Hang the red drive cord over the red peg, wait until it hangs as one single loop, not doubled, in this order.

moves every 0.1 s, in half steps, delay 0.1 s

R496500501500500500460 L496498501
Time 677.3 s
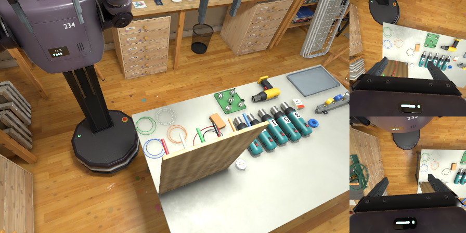C556 R434583371500600500589500546110e357544372 L544587401500600500589501546110e469547420

R507504505507504499460
R523512510516512500460
R537516511524518501500
R546520512530520502460
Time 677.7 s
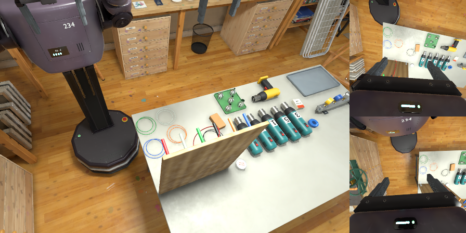C556 R438585373500600508591497540097e360545370 L544587402500600500589501546110e469547419

R548520513531522501460
R551522513530524499460
R554522510527524496500
R559522507528526493500
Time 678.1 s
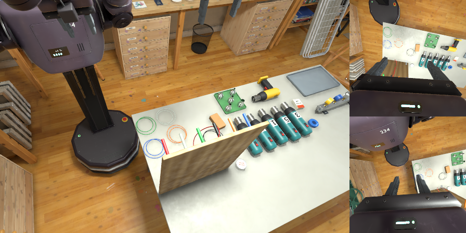C556 R450590375502595530597491523039e368549363 L544587401500600500589501546110e469547419

R562524501528526493500e535512495
R566526496525526493500e529512495
R569530491524528491500e532512495
R574536487522530490500
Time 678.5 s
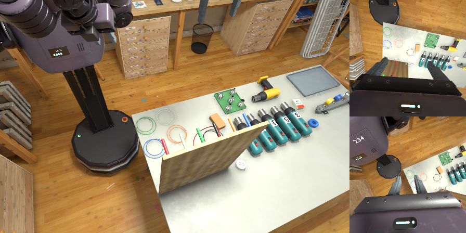C556 R465596375514587547599484500035e375552362 L544587402500600500589501546110e469547420

R576542483521530488500
R577544482520530487500e525520483
R579550483520530487500e516526472
R576556483519530485500e517530466
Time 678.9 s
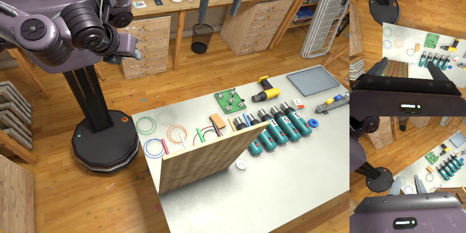C556 R483605371532576556594478475035e382555361 L544587401499600500589501546110e469547420

R576562486519530485500e520536464
R573562493520530484500e519542459
R567558498520530484500e516546456
R562550501519528485500e515550458
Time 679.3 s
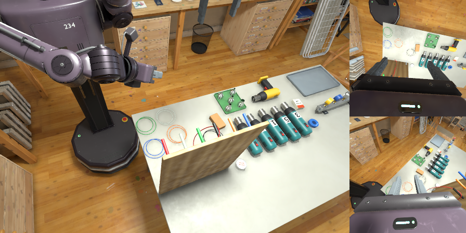C556 R500619368552563558584475452035e386562353 L544587401500600500589501546110e469547420

R558542505520528487500e516552459
R555536505520530487500e518550468
R551532503521530488500e522546477
R548528500521530488500
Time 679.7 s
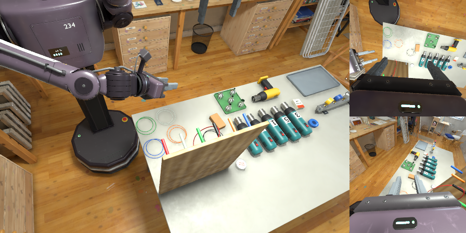C556 R514629368570549553569476431035e389573345 L544587401500600500589501546110e469547420

R546522497521530488500
R542520492522532490500
R537518486521532491500
R535516483521532491500
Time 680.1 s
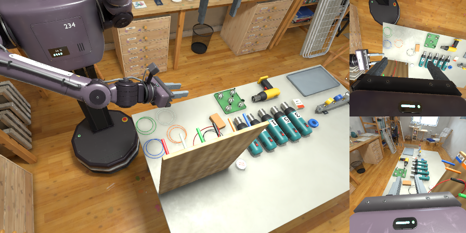C556 R525634367584535542549485414035e393581342 L544587401500600500589501546110e469547420

R533516481521532491500
R531518478521532494500
R527518476521530494500
R522518473519532492500
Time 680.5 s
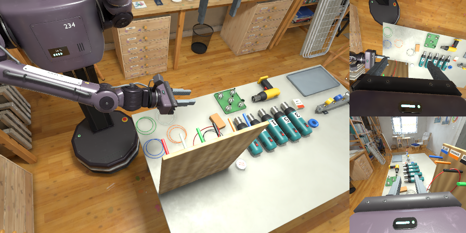C556 R532638362593525525527498404035e397589340 L544587401500600500589501546110e469547420

R517518471519532492500e518536501
R515520470521532494500
R512522470521532494500
R509522470519532492500
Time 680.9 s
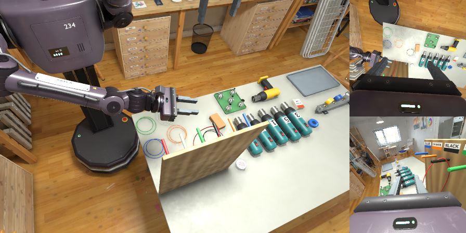C556 R537643355598517505503513401035e400597340 L544587401500600500589501546110e469547420

R507524467518532493500
R505522468518532493500
R503522472518530493500
R501518476515526493500
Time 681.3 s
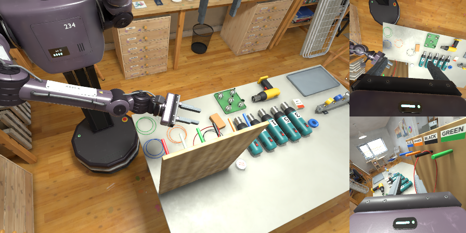C556 R539649348598513484481527406035e403606340 L544587401500600500589501546110e469547420

R498512484509518495500
hold
hold
hold
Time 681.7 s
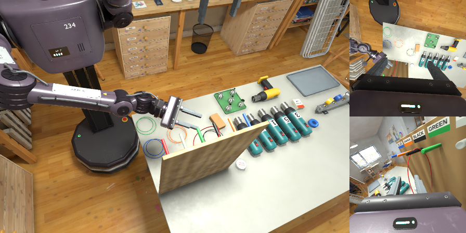C556 R540651345596512474472533410035e404611340 L544587401500600500589501546110e469547420

hold
hold
R496496501
R496494501
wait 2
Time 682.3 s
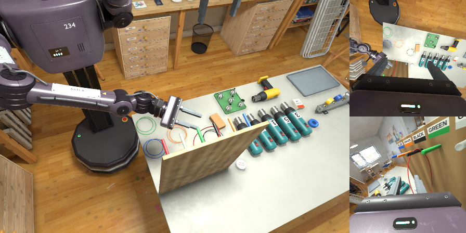C556 R540651345596512474472533410035e404611340 L544587401500600500589501546110e469547420

R496498501
R498500501
R514506499
R530510496
R538510493
R538510493
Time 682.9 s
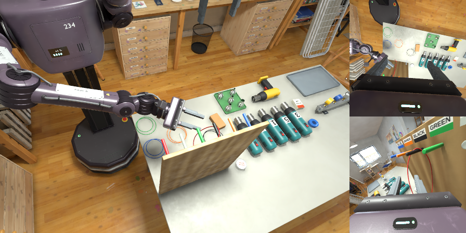C556 R543652344596512474472533410035e407613343 L544587401500600500589501546110e469547420

R533506494
R523502494e522534524
R512498496
hold
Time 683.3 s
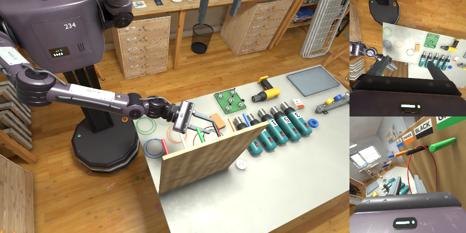C556 R552654342596512474472533410035e413619349 L544587402499600500589501546110e469547420

hold
R496498501500500500464
R496498501
hold
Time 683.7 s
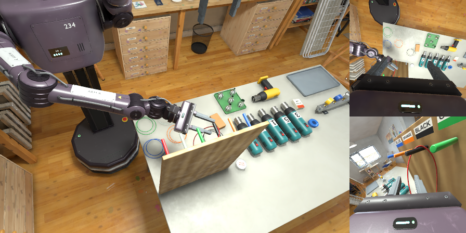C556 R552654342596512474472533410035e413620349 L544587401500600500589501546110e469547420

hold
hold
hold
hold
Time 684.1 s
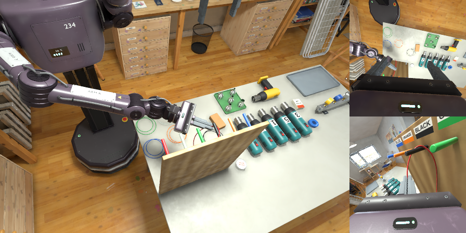C556 R552654342596512474472533410001e413620349 L544587401500600500589501546110e469547420

hold
hold
hold
R495490504
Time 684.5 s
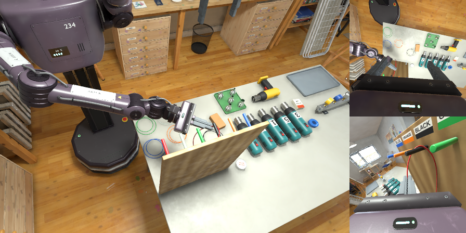C556 R552654342596512474472533410001e413620349 L544587401500600500589501546110e469547420

R495480504
R494470505
R493464511
R489458519
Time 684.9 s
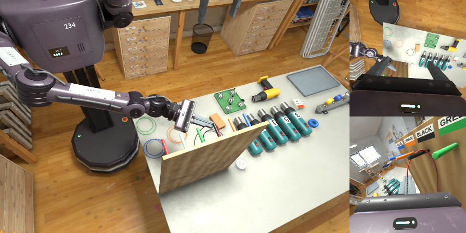C556 R552651343596512474472533410001e412617348 L544587401499600500589501546110e469547420

R486456527498498501500
R481452541
R476454550497496502500
R468462549495494504500
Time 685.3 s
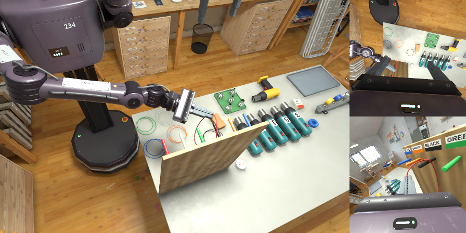C556 R550642349596513475472532409001e410612346 L544587401499600500589501546110e469547420

R460468542494492505500
R451480534492492506500
R444488527492490506500
R438494509491488507500e455466472
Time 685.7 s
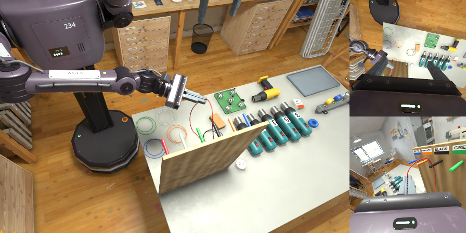C556 R541635358597515480476527407001e404605341 L544587402499600500589501546110e469547420

R433494492489488509500
R426498475489486509500
R422500460489486509500
R420500448489486509500
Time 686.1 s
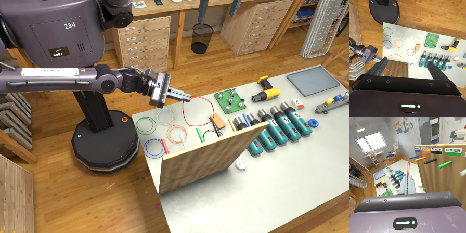C556 R527635357597520488484518403001e392597334 L544587401499600500589501546110e469547419

R421500446490486510500
R422502447489486512500e418478481
R426502449489486509500e424478489
R434502456491488507500
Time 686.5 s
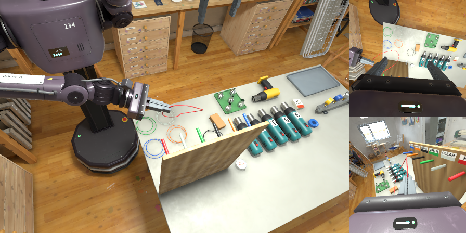C556 R512635346596526495492510401001e373592328 L544587401499600500589501546110e469547420

R442502459491490507500
R453500466492492506500
R462500474495492504500
R471500483497494502500
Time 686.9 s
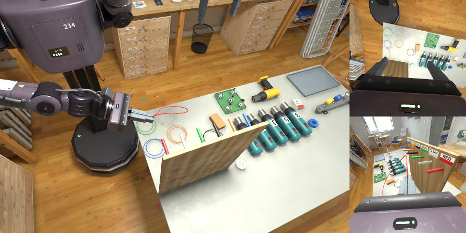C556 R498636336595532501501502400000e360589327 L544587401499600500589501546110e469547420

R478500489498498504500
R489498496
hold
R498498501
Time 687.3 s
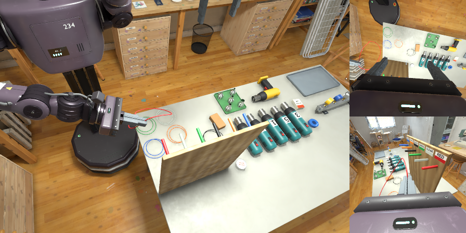C556 R493636333594534503503500400000e355589327 L544587401500600500589501546110e469547420

hold
hold
hold
hold
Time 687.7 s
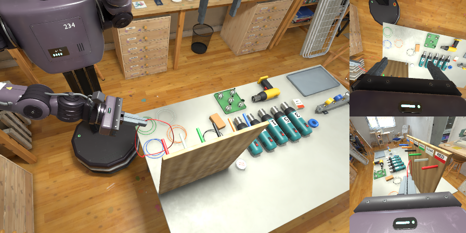C556 R493636333594534503503500400000e355589327 L544587401500600500589501546110e469547420

hold
hold
hold
hold
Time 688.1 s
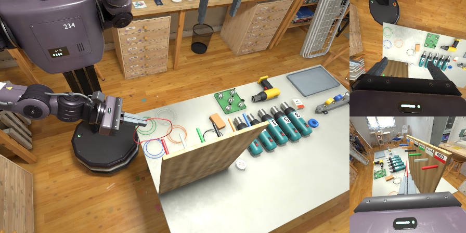C556 R493636333594534503503500400000e355589327 L544587401500600500589501546110e469547420

hold
hold
hold
hold
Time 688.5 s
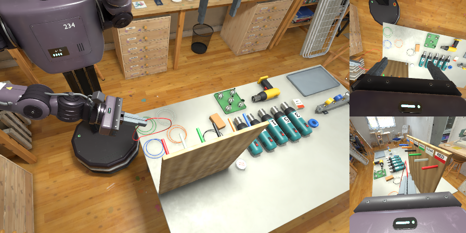C556 R493636333594534503503500400000e355589327 L544587401500600500589501546110e469547420

hold
hold
hold
hold
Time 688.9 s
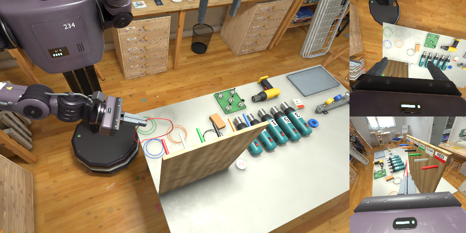C556 R493636333594534503503500400000e355589327 L544587401500600500589501546110e469547420

hold
hold
hold
hold
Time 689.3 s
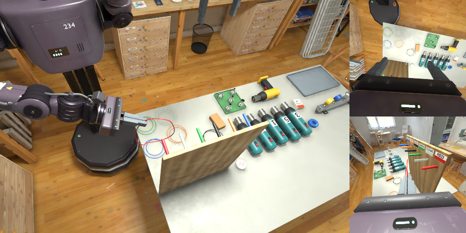C556 R493636333594534503503500400000e355589327 L544587401500600500589501546110e469547420

hold
hold
hold
hold
